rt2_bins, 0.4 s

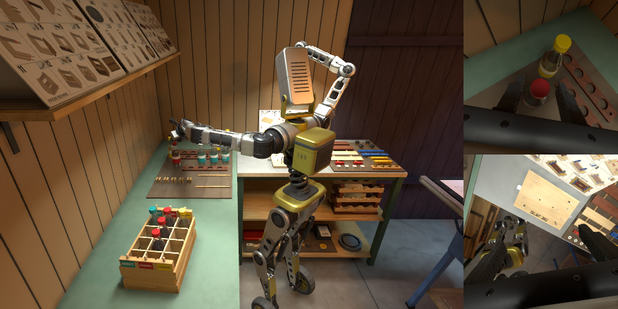R 301 -356 508, 0 0 -100, 0 -100 0, 110. L 734 259 178, 68 3 -73, 5 -100 0, 48. Base. Camera -593 964 826, 67 -59 -45, -67 -74 0

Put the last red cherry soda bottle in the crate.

0 128 128 128 128 128 128 0 128 128 120 128 128 128 144 128 128 128
